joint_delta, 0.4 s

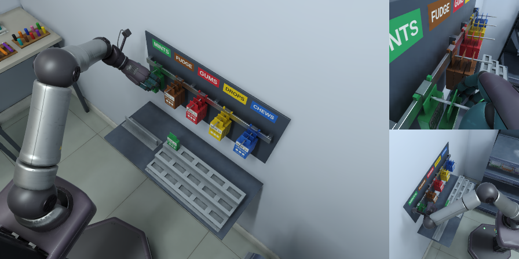R joints -5 46 17 77 115 -72 -19, 676 4 319, 50 -13 -86, -24 -97 1, 53, tips 15 13 124, 21 81 125, 4 81 126, -12 76 122, -28 78 109. Torso joints 792. Base. Camera 6 -471 1144, 52 20 -83, 42 -91 4

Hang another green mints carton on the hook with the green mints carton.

R502522498466497499485484t501510499i500494500m500496499r500500500l500500500
